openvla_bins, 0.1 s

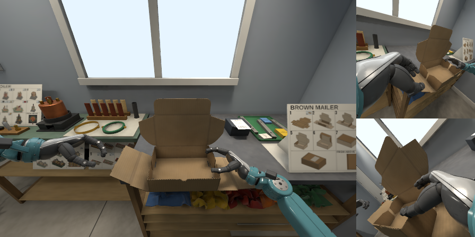R 135 170 481, -100 4 0, -2 -58 82, 76, tips 21 2 125, 22 92 125, 7 94 125. L -264 128 387, 79 60 14, -22 49 -84, 30, tips 15 -24 124, 21 -69 125, 4 -69 125. Base. Head 0 29. Camera 1259, 0 -88 -48

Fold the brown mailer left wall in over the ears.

128 128 128 128 128 128 195 132 133 129 128 126 128 129 126 128 127 131 129 126 126 118 70 128 125 127 128 130 128 128 128 128 128 128 128 128 128
